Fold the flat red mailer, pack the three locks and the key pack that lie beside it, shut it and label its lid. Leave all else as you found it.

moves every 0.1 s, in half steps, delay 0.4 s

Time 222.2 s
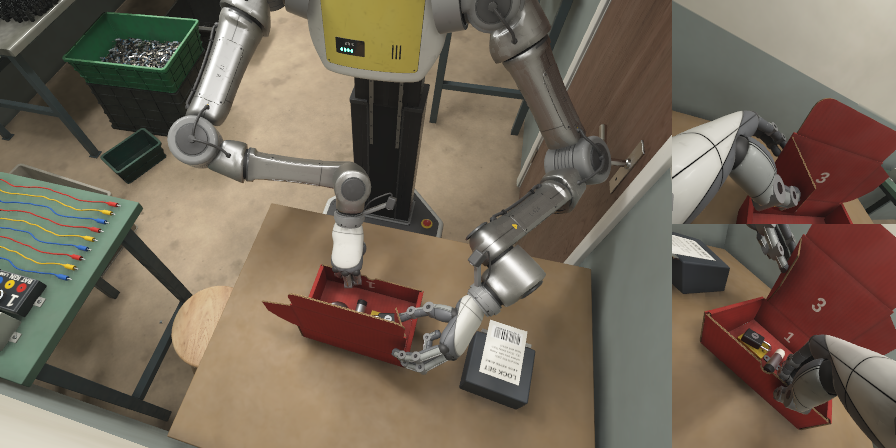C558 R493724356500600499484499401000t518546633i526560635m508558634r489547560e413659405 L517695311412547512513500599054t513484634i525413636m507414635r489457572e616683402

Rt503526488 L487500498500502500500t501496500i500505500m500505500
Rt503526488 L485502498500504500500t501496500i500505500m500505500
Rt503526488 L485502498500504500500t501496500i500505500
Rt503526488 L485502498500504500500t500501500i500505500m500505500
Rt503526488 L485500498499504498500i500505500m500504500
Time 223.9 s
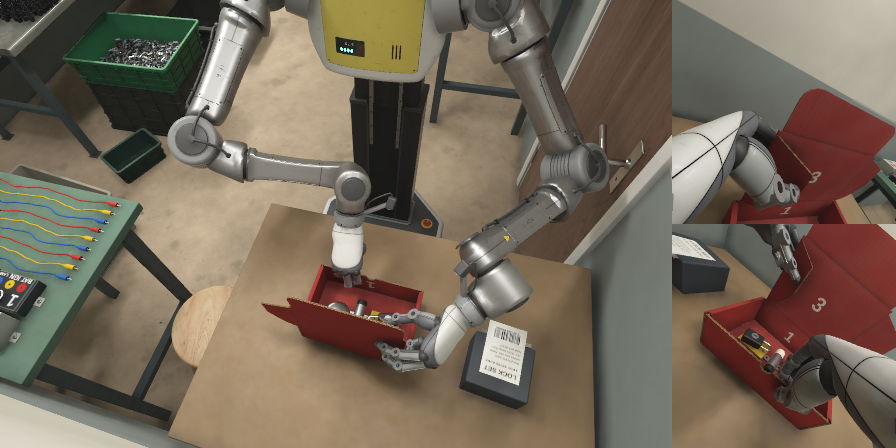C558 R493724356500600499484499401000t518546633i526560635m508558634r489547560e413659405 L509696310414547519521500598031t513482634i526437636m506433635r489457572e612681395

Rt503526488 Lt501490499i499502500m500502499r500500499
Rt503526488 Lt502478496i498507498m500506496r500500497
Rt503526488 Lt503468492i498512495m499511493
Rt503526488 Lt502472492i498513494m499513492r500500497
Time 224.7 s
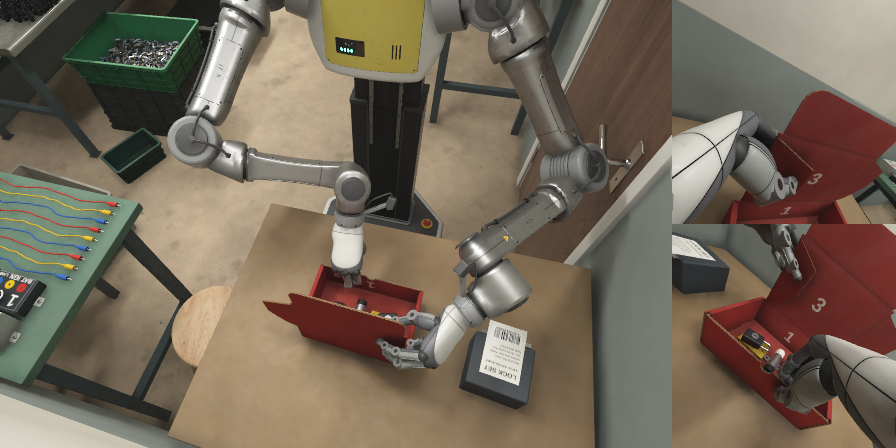C558 R493724356500600499484499401000t518546633i526560635m508558634r489547560e413659405 L509696310414547519521500598008t516467632i524443634m507443634r489457569e612681395

Rt503526488 Lt497489497i499505497m498508495r500499497
Rt503526488 Lt498485496i499509497m498511495r500499497
Rt503526488 Lt498484496m500512495r500499497
Rt503526488 Lt498481495i498511497m500514494
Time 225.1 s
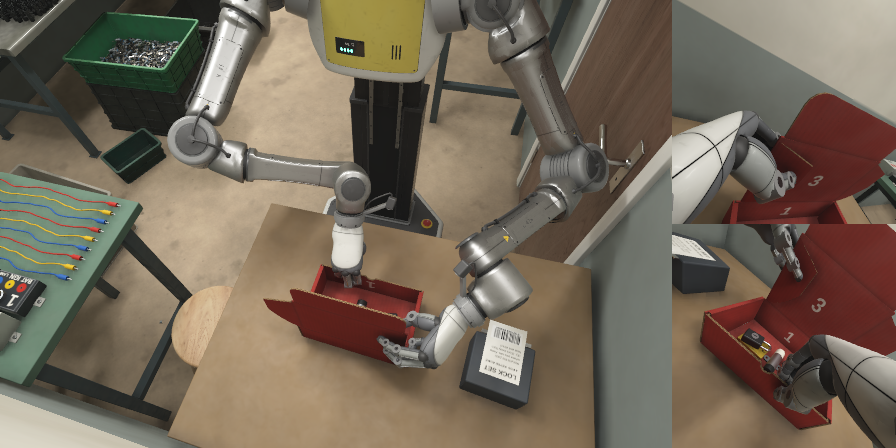C558 R493724356500600499484499401000t518546633i526560635m508558634r489547560e413659405 L509696310414547519521500598004t516466632i524447634m507446634r489457566e612681395

Rt503526488 Lt498477492i496511495m499514492r500499498
Rt503526488 Lt499475491r500498499
Rt502516493i498492497m498492496 Lt498475491
R500510504502502499500t500503499i500499499m500498499 Lt498475491i498511495m499514491
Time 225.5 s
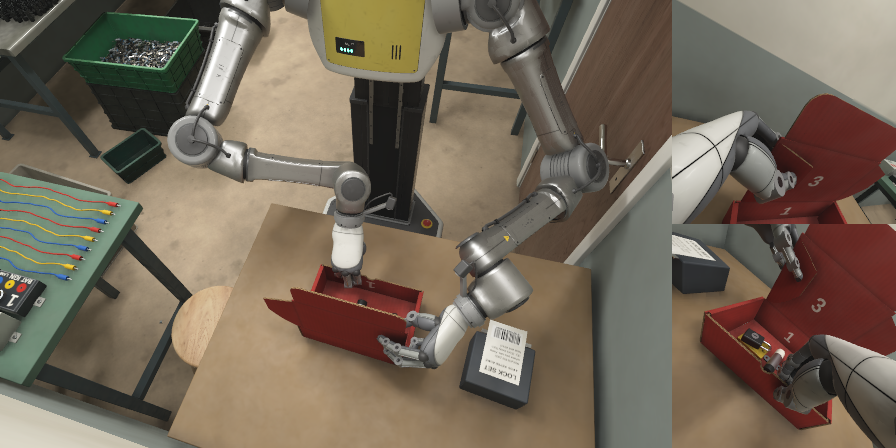C558 R493724356500600499484499401000t518546633i526560635m508558634r489547560e413659405 L509696310414547519521500598004t516467633i525448634m506447634r489455562e612681395

R500506504502504499500t500499500i500501500m501500500 Lt498476491
R500502504500504500500m501501500 Lt497476491
R500492504500504500500t500499500i500501500 Lt497476491i497510495
R500480504m499501500 Lt497475491
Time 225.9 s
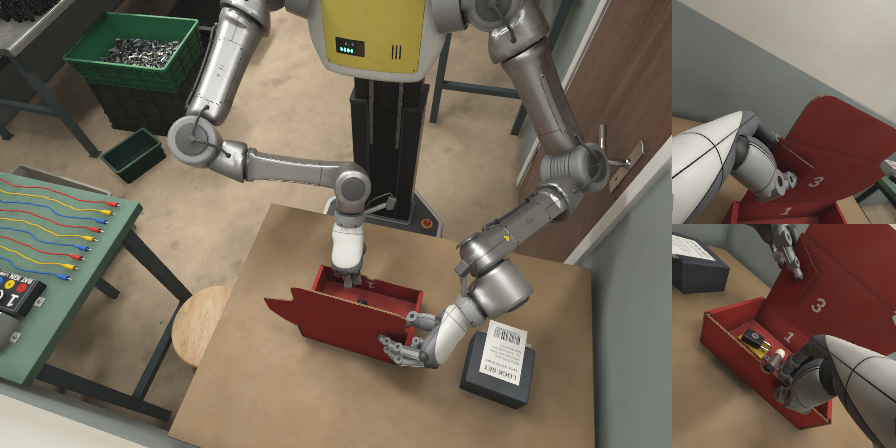C558 R493724356500600499484499401000t518546633i526560635m508558635r489547560e413659405 L509696310414547519521500598003t516467633i523448634m506447635r489453560e612681395

R499468503t499496500i500504500m500503499 Lt497475491
R499460503t499491500i500508500m500508499r500498504e497476488 Lt496475491
R499458503t498488500i500511500m499512499r500497507e497474488 Lt496476491
R498464501t498486500i500512500m499512500r500497507e497478490 Lt496476491
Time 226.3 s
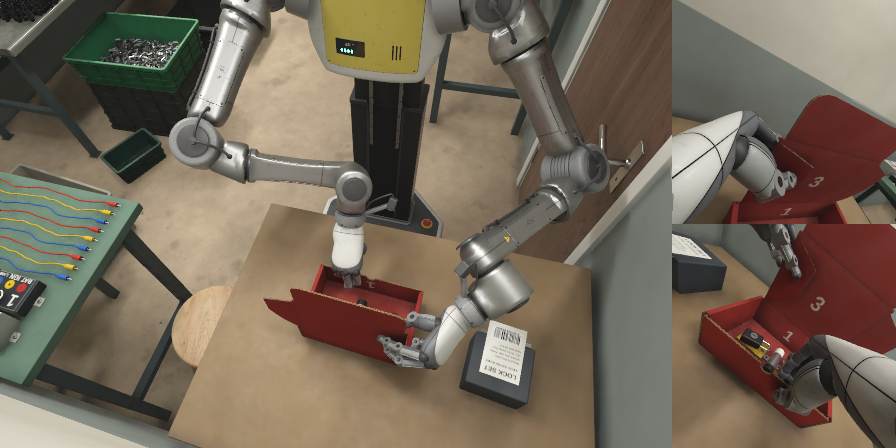C558 R494723356500600500481500402001t517544634i526562635m508560635r489547560e413660405 L509696309414547519521500598003t516467633i526449634m506448635r489453560e612681395

R489470502498498501500t498487500i500511500m499511501r500499506 Lt495477492i496509496m499513492
R472472503491496501500t498487500i500511500m500510501r500500504 Lt494483495i497506498m499511494
R450472502482492501500t498488500i500511500m500511501r500500503 Lt494480493i497508497m499512493
R426466505476486503500 Lt495477492i497510496
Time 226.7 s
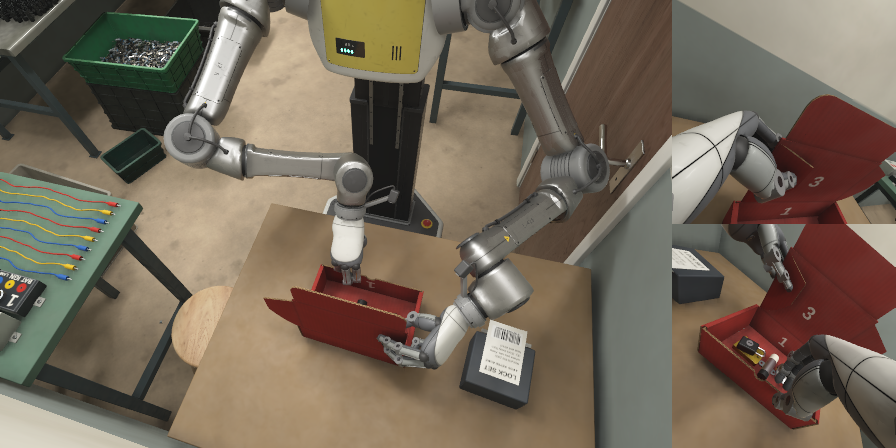C558 R494716356500600500480500402016t516536634i526570635m508568634r489545564e412655403 L509696309414547519521500598003t516467633i526449634m506447635r489453560e612681395

R411458507472482503500i500503500e405468555 Lt495475491i497510495m496513492
R403456509467482503500i500499500e400462567 Lt495475491
R403456509466484502500e403466579 Lt494476491
R405458505467490496500e411474588 Lt494476491
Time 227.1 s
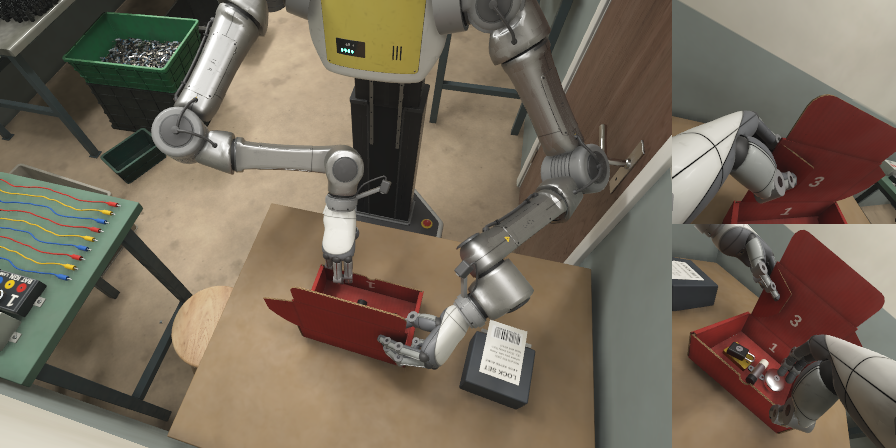C558 R488709356500600493484493402046t514520634i526584635m507581635r489544570e406652406 L509696309414547519521500598003t516467633i525448635m509448635r489453560e612681395

R415464495473500490500e430484582 Lt494476491
R437476484481512484500e459500557 Lt494476491
R456488477488522477500 Lt493476491
R468494475492528475500 Lt493476491
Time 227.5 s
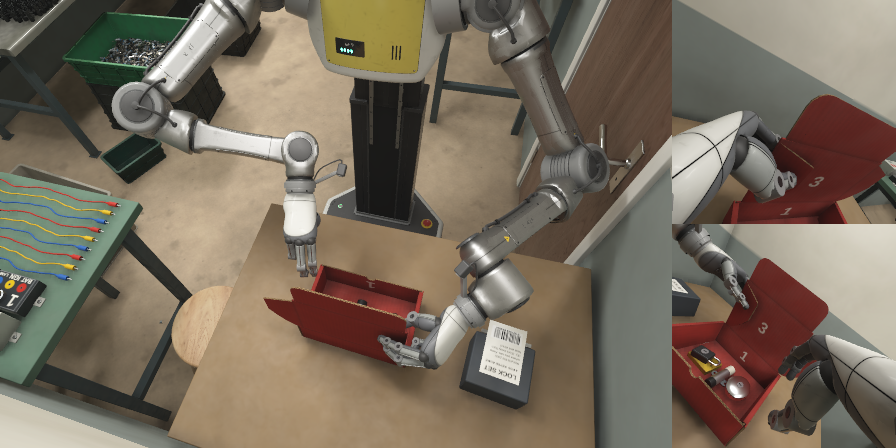C558 R468699356500595469497469405054t513516634i526586635m507586635r489543571e385645419 L509696309414547519521500598003t516467633i524448634m508448635r489453560e612681395

R473496474494530474500 Lt493476491
R475498478494528474500 Lt493476491
R476500479495528475500e508526505 Lt493476492
R477498481495528475500e510524501 Lt492476491
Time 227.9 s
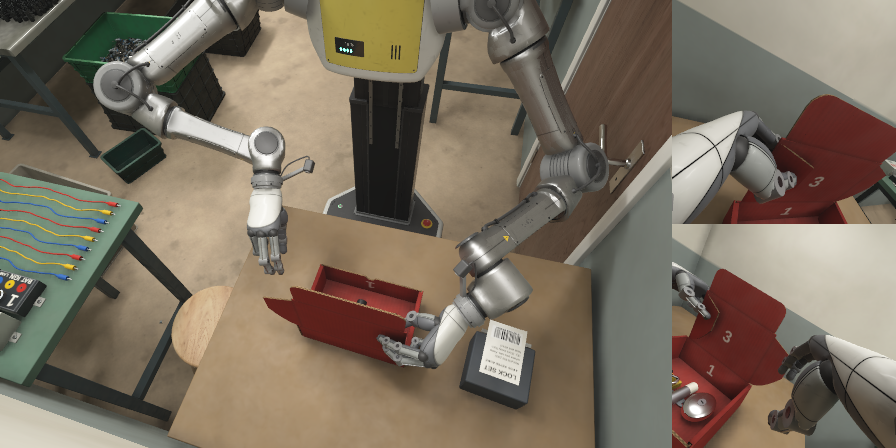C558 R454694352508589455485457411054t513516634i526586635m507586635r489543571e374644433 L509696310414547519521500598003t516467633i524448634m508448635r489453560e612681395

R477498481493528476500e513528502 Lt492476491
R477500481493528476500e513528502 Lt492476491i498509496
R477502481495528475500e514528501 Lt492476491
R479500480495528475500e516528500 Lt492476491
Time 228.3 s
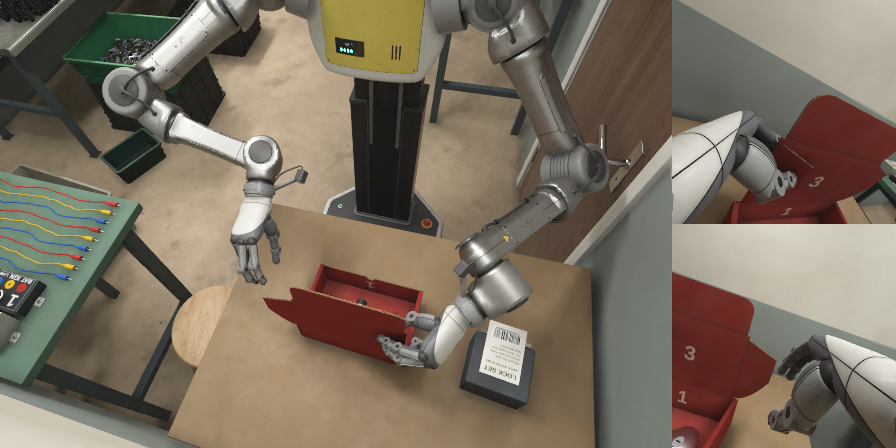C558 R449693346515585449458459419054t513516634i526586635m507586635r489543571e375650435 L509696310414547519521500598003t516467633i524448634m508448635r489453560e612681395

R480502482495528475500e518530499 Lt491476491
R481502484495528475500e520530498 Lt491476491i497508496
R481502484495528475500e520530498 Lt491476491
R481502484495528475500e520528495 Lt491476491
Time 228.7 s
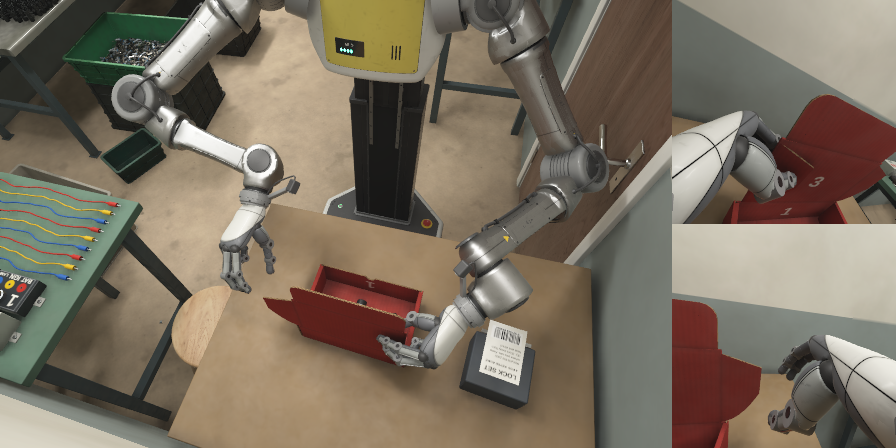C558 R444693341520579442435466432054t513516634i526586635m507586635r489543571e377656436 L509696310414547519521500598003t516467633i525448634m508448635r489453560e612681395

R481504484495528475500e522528494 Lt491476491i498510496
R484502484495528475500e524526493 Lt490477491m497514491
R485504486494526478500e527530495 Lt490477491
R488504488495522480500e532540502 Lt490476491i498508496
